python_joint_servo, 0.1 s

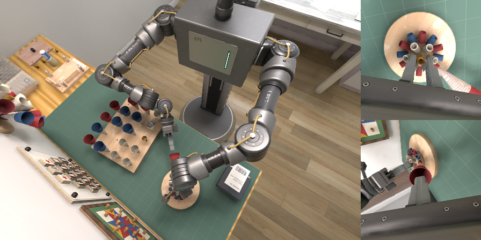R joints 72 27 -95 121 -23 -57 12, 535 7 122, 67 53 -52, -42 -31 -85, 0. L joints 92 8 -105 56 -72 7 111, 672 124 85, 13 -6 -99, -49 -87 -1, 21. Torso joints 713. Base. Camera 665 191 925, -32 -25 -91, -49 87 -7
right.servo_j([1.262, 0.471, -1.666, 2.107, -0.400, -0.996, 0.213])
right.gripper.move(0.000)
left.servo_j([1.612, 0.137, -1.828, 0.974, -1.250, 0.117, 1.930])
left.gripper.move(0.021)
torso.move(0.713)
base.move(0.000, 0.000, 0.000)

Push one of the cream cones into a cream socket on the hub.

right.servo_j([1.388, 0.528, -1.645, 2.198, -0.718, -0.932, 0.572])
right.gripper.move(0.001)
left.servo_j([1.614, 0.139, -1.829, 0.971, -1.252, 0.121, 1.925])
